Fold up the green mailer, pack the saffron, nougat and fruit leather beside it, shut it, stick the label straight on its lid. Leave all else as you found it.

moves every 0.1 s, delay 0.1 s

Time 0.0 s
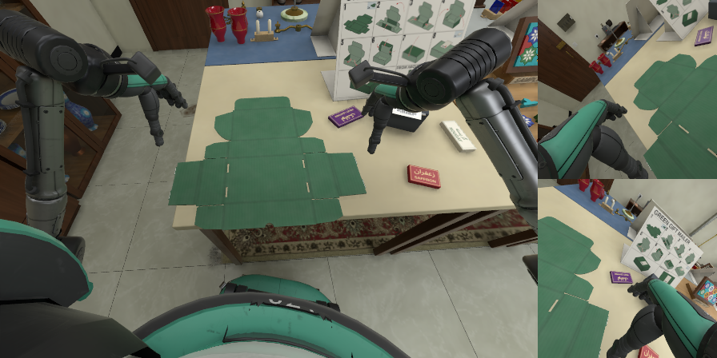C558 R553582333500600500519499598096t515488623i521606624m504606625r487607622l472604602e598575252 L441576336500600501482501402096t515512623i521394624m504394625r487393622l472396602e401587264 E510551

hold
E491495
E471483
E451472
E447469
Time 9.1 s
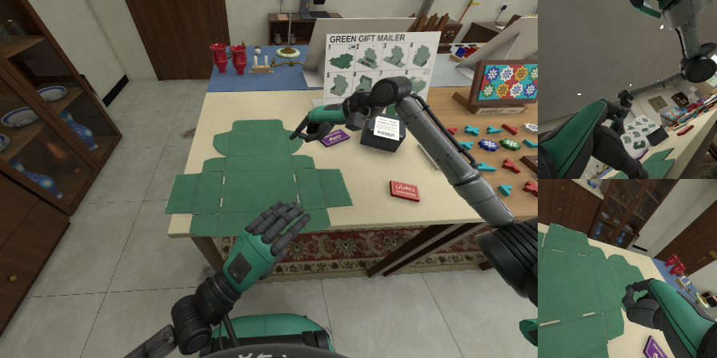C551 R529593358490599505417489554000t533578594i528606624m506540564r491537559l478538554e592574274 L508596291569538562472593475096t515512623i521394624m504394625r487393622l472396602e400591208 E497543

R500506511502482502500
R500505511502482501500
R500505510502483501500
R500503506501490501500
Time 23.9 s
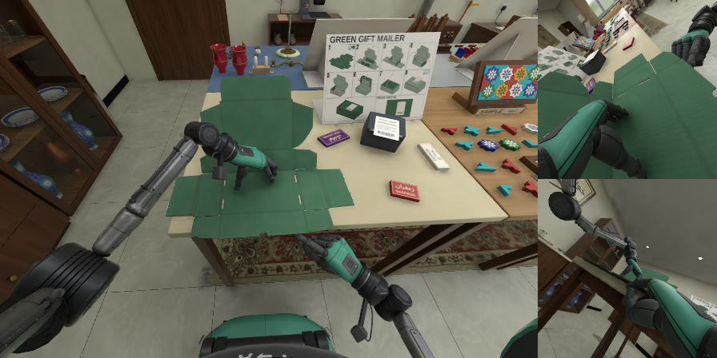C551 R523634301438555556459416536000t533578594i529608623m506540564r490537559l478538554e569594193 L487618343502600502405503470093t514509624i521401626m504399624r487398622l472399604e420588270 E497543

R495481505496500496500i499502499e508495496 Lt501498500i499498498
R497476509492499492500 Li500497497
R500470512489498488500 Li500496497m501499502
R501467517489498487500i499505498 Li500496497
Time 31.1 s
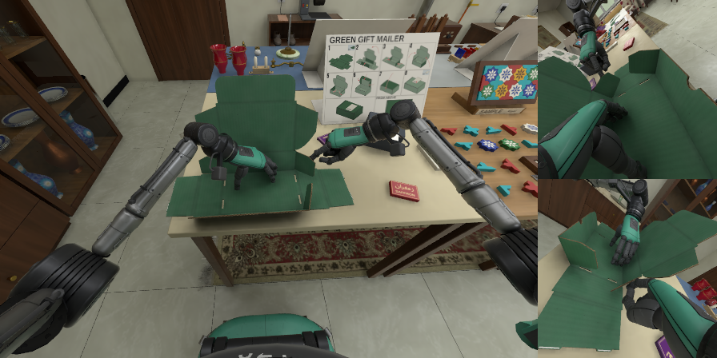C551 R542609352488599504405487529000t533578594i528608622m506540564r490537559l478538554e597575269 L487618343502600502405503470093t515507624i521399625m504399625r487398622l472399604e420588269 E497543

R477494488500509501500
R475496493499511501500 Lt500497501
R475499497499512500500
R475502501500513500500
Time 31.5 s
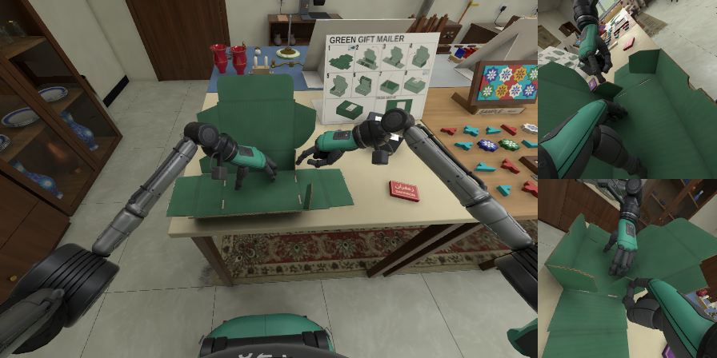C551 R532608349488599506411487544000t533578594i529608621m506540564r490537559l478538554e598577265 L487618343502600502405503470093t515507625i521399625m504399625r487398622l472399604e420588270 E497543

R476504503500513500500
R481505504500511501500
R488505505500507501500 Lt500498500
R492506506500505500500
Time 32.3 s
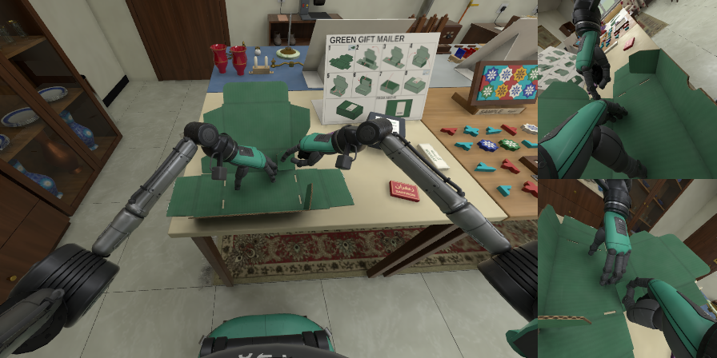C551 R528608350488599507416486552000t533578594i529610621m506540564r490537559l478538554e597579265 L488618343502600502405503470093t515507624i521399625m504399625r487398622l472399604e420588269 E497543

R526496502500488500500i500501500
R522500507500489500500i499500500
R521500508500489500500i500499500
R525501500501490503500i500499500
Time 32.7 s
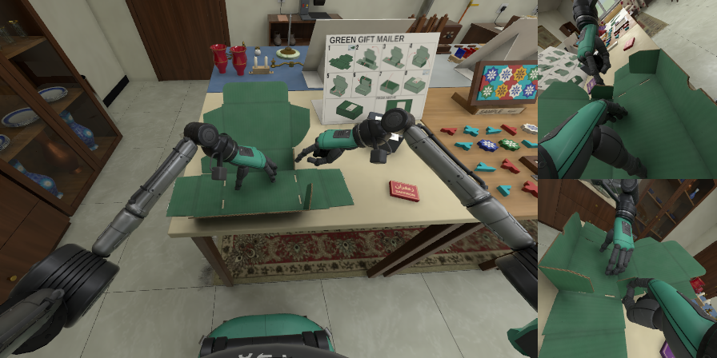C551 R538607351487599506408485537000t533578594i529610621m506540564r490537559l478538554e599576266 L488618343503600502405503470093t515507625i521399625m504399625r487398622l472399604e420588269 E497543

R530502492502491508500 Lt500499500m500501501
R533502487502491511500
R533502486503491511500
R522502491502494507500
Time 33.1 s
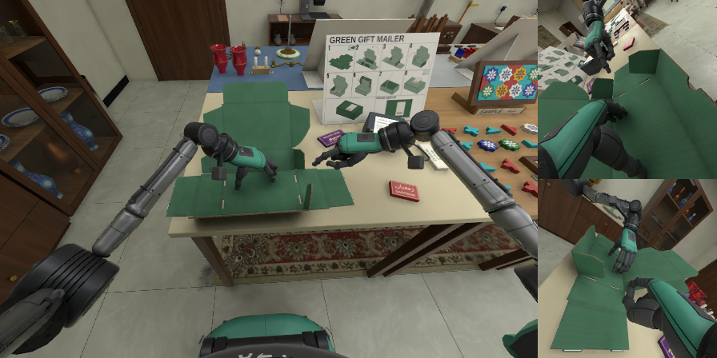C551 R550607346472596508407471523000t533578594i529610621m506540564r490537559l478538554e603576259 L487618343502600502405503470093t515508624i521399625m504399625r487398622l472399604e420588269 E497543

hold
R501501501
R499501501499500500500 Lm501501502
R500501501 L499510498t500497500i500502500m501503501r500501500l500501501
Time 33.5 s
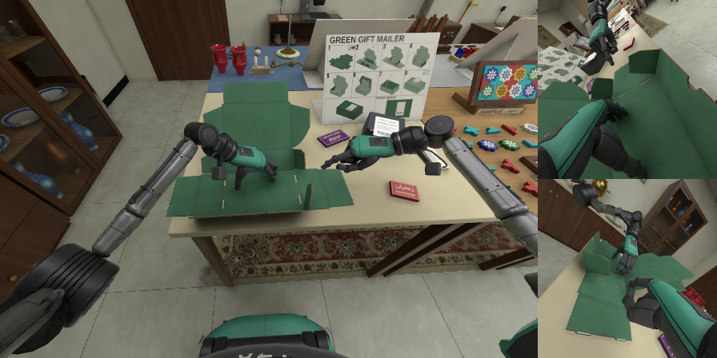C551 R553607345470595507407469521000t533578594i529610621m506540564r490537559l478538554e604576258 L488618343502600502405503470093t515507624i521399625m504399625r487398622l472399604e420588269 E497543

R502501500 L500500496498497503500t500494501i500503501m500502501r500504500l500503501
R505501500498499501500 L501487494498493503500t501480503i500510502m500506501r500506500l500505502
R506501498 L503474493499491502500t501467501i500517502m500511500r500506500
R506500497498499501500 L503466492500490501500t501467499i500517501m500510500l500502501
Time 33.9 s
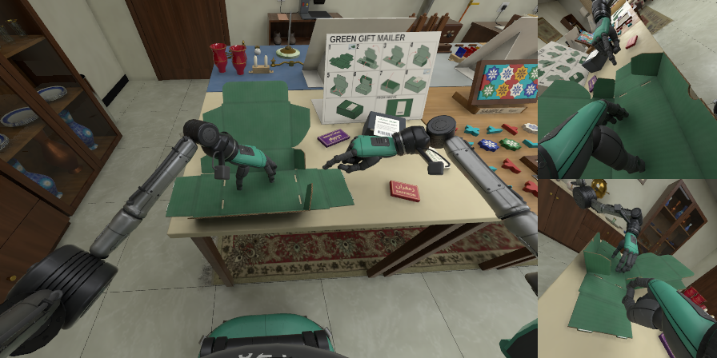C551 R554608344469595505407468521000t533578594i529610621m506540564r490537559l478538554e604576257 L488610340500600501408500460055t515481627i521414628m504407626r487405622l472404606e419588268 E497543

R507500497498500501500 L501474487500487500500t500516498i500491498m500500499r500501500l501504502
R507501498498500501500 L499485481500485499500t499513499i500501498m500509500r500512500l501508503
R506501498498499501500 L497491478501484498500t499514498i500500498m500505500r500508500l500506502
R506501498499499501500 L496491478501483499500t500510498i500495499m500501500r500499500l500504501
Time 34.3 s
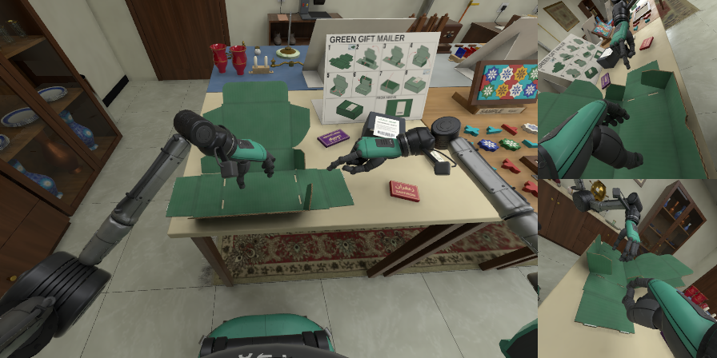C551 R557608343467594502408467521000t533578594i529610621m506540564r490537559l478538554e604575258 L487603332502600502420503441062t515491625i521414626m504414626r487414622l473411609e416590264 E497543

R506501497499500501500 L496491477501483499500t500505499i500496500m500502500r500500499l500504500
R507501497498500501500 L496492477501483499500t500497500i500504500m500505500r500505500l500505500
R507500498498499501500 L497492477501484499500t500488500i500510500m500505500r500505500l500505500
R506501498498499501500 L497492478501484499500t500488500i500510500m500505500r500506500l500505500
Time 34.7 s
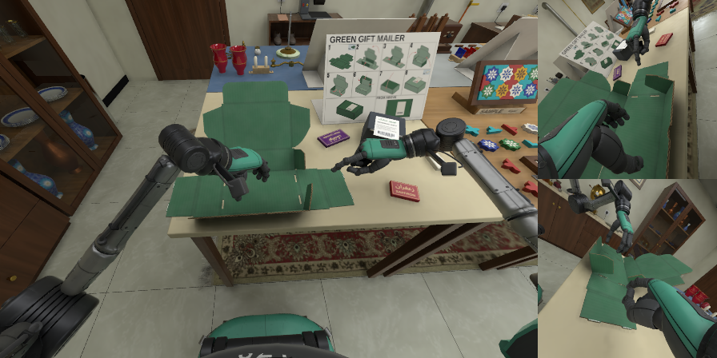C551 R560608342465594500408466521000t533578594i529610621m506540564r490537559l478538554e604575257 L486600324503600504435505424059t515491625i521415626m504417626r487416622l473417609e413593256 E497543

R506501498498499501500 L497492478501483499500t500491500i500509500m500505500r500505500l500505500
R506501497498499501500 L497492478501483499500t500497500i500505500m500505500r500505500l500505500
R507500498498500502500 L500497482503484499500t500497500i500505500m500505500r500505500
R507501498 L504504488506485500500t500496499i500504499m500502499r500506500l500502500
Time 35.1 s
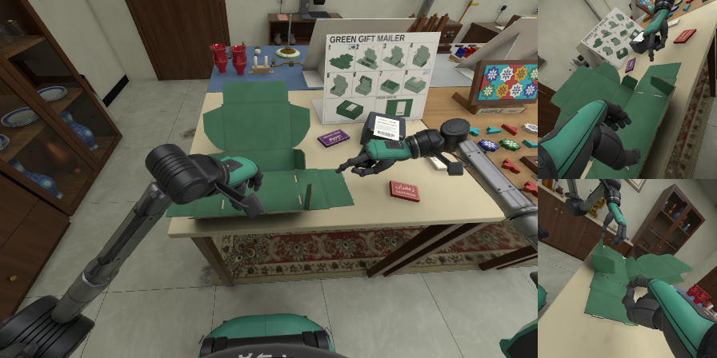C551 R562608341463593497409465521000t533578594i529610621m506540564r490537559l478538554e605575258 L485597315503600508456509411044t515483625i521424626m504424626r487422622l473423609e414597249 E497543

R506501498499499501500 L507508491507485500500t500500499i500502500m500502500r500501500
R506501498498499501500 L508509492507485500500t500499500i500502500m500501500r500503500l500502500
R506500498498499501500 L508509492507485500500t501489498i500507499m500504499
R506500497498500501500 L507509492508485500500t500497501i500502500m500503500r500503500l500502500
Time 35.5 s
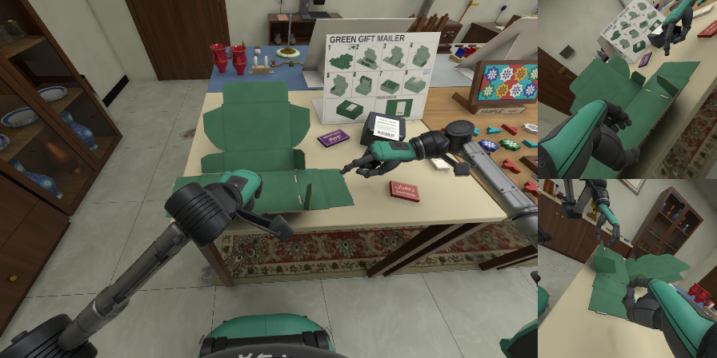C551 R565609340462592494409464521000t533578594i529610621m506540564r490537559l478538554e605575258 L488601312500598520479520404031t516475623i521431625m504427625r487427622l473425609e417600243 E497543

R507501497498500501500 L507509492508484500500t500497500i500502500m500502500
R507501497498499501500 L507509492508485500500t499503501r500501500
R506500498499499501500 L505511497510490500500t500501500i501500500m500501500r500504500l500504500
R506501499499499501500 L502514503512496500500t500492498i500504499m500502499r500507500l500507500
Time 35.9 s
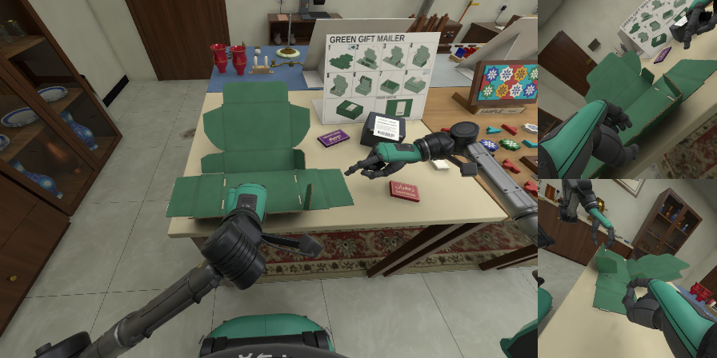C551 R568609338460591492410463522000t533578594i529610621m506540564r490537559l478538554e605574258 L490605310496595531496531405032t515477624i521431625m504428625r487429622l473427609e421602238 E497543

R506501498498499501500e502496502 L499516507513500500500t500499500i500501500m500501500r500501500l500501500
R506500498498500501500 L498517507513501500500t500497500i500504500m500504500r500504500l500504500
R506500498498500501500 L499512504510501499500t500499501r500505500l500505500
R506501497498499502500 Lt500496500i500504500m500505500l500505500
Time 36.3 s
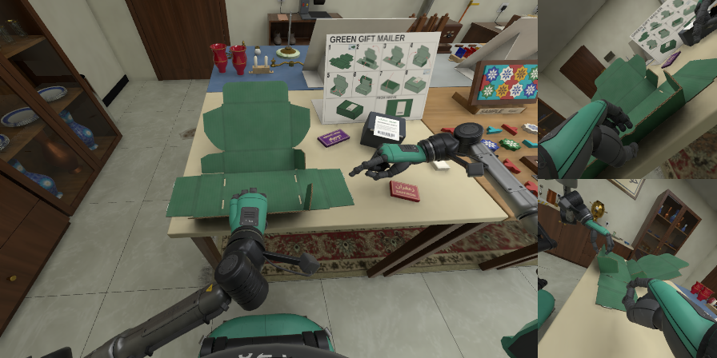C551 R571609337458590489410461522000t533578594i529610621m506540564r490537559l478538554e606573258 L490611313497588548496548412023t515472624i521435625m504433625r487436622l472434609e415601234 E497543

R506501497 Lt500497500i500504500m500504500r500505500l500505500
R506501498498500501500 L500500501t500497500i500504500m500505500r500505500l500505500
R507501498498500501500 Lt500497500i500504500m500504500r500505500l500505500
R506500498498499501500 Lt500497500i500504500m500504500r500505500l500504500
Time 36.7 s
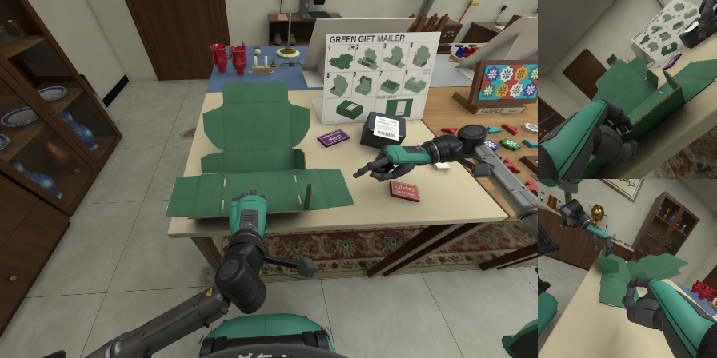C551 R573610336457589487411460522000t533578594i529610621m506540564r490537559l478538554e605573259 L490611313497588548496548412015t515469624i521439625m504438625r487441622l472439609e415601234 E497543

R506500498498499501500 Lt500497500i500504500m500504500r500505500l500505500
R506501498 Lt500497500i500504500m500504500r500505500l500505500
R504501498499500501500 Lt500496500i500505500m500504500r500505500l500505500
R502500499 Li500505500m500504500
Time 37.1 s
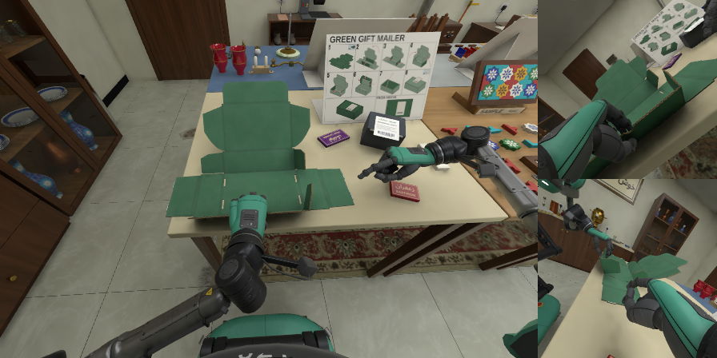C551 R575610335455588485412459523000t533578594i529610621m506540564r490537559l478538554e605573260 L490611313497588548496548412005t515464624i521445625m504443625r487448622l472446609e415601234 E497543

Lt500496500i500505500m500504500
Lt500496500m500505500
L500499500t500499500i500502499m500502500l500501500
R500504499 L499494504494501500500t501487495i499508496m500502498r500503500l500503500
